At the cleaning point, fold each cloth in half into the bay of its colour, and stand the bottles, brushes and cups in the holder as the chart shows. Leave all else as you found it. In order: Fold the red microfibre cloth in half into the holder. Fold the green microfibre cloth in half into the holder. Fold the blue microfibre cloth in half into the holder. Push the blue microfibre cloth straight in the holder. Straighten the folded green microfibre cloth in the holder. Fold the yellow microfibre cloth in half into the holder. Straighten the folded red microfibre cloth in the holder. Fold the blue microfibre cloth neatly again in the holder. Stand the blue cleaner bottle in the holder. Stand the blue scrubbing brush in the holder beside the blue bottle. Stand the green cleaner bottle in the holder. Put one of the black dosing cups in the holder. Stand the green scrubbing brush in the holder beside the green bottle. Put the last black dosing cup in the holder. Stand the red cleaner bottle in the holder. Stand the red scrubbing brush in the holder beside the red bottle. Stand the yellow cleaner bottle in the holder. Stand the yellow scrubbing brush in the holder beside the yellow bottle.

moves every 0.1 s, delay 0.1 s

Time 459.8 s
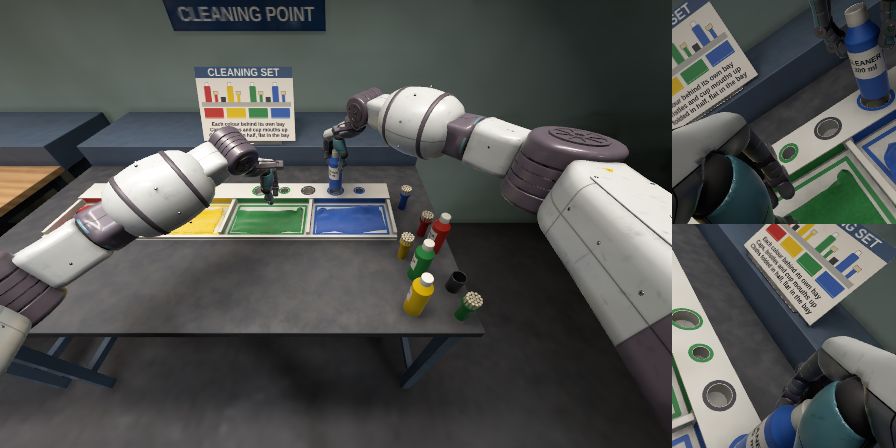C545 R499617441500600500444500583042t521527653i530589654m506589654e584552331 L446623406500600500500500400019t521462654i530422655m506422655e367585296 E500546

R500507504
R500505503
hold
hold
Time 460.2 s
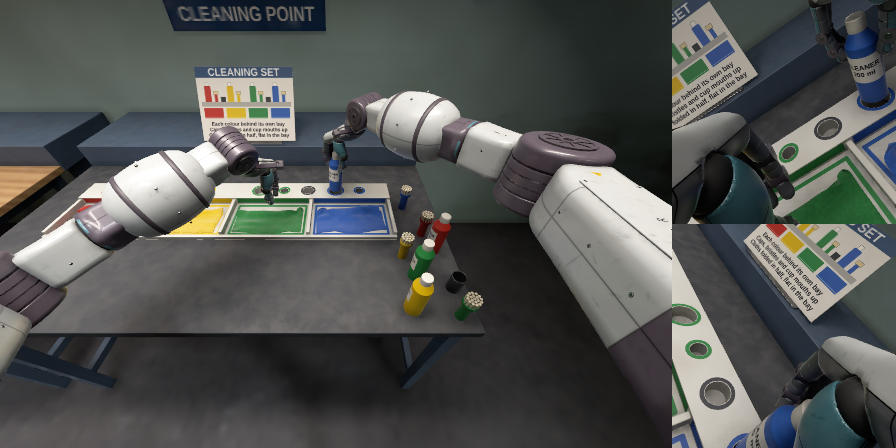C545 R499620443500600500444500583042t521527653i530589654m506589654e582553331 L446623406500600500500500400019t521462654i530422655m506422655e367585296 E500546

hold
hold
R500501500
R500503500500500501500
R500505500
